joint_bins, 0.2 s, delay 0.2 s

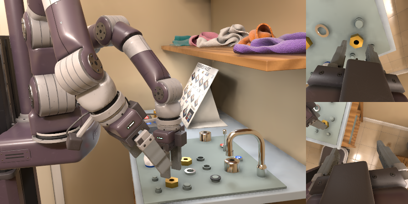R joints 68 2 23 124 51 46 -134, 276 -394 187, 50 23 -83, 43 -90 1, 94. L joints -52 38 31 66 0 45 12, 352 -184 57, 0 0 -100, -65 -76 0, 49. Torso joints 715. Base. Camera 230 -970 423, 10 97 -21, 99 -12 -6

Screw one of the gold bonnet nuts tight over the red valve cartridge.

128 128 128 128 128 128 128 255 128 132 129 127 128 124 128 133 128 128 128 128
